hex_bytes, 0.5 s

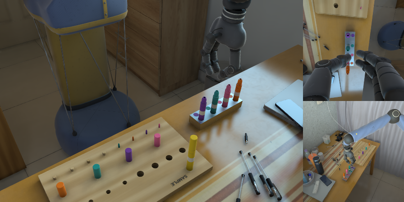R 207 501 751, -6 100 6, -57 -9 82, 12, tips 0 -18 176, 15 17 178, -15 17 178. Base. Camera 686, 0 64 77, 100 0 0

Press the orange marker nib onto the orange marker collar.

D6C89B9A885A7E17FBEC4800800800800800800800800800800800800
